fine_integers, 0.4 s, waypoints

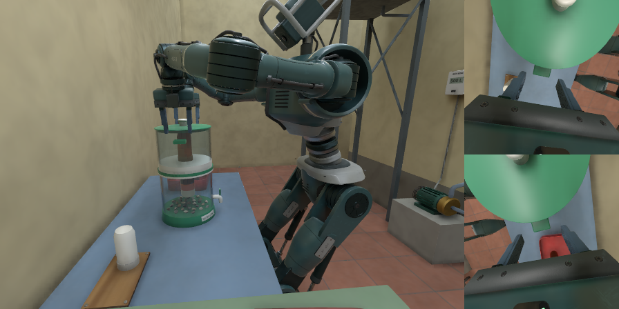R 452 -200 354, 1 25 -97, 100 -7 -1, 76. L 463 62 359, -1 -21 -98, -100 4 0, 62. Base. Camera 384 774 441, -12 -96 -23, -99 13 -2
45230,-20001,35447,-21540,-20144,-2672,7550,46324,6203,35888,20658,-21508,2150,6159,0,0,0

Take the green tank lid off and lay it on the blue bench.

45463,-23647,38144,-24373,-17479,-1534,7555,46198,1939,41559,21301,-22162,960,6159,3,-3,0
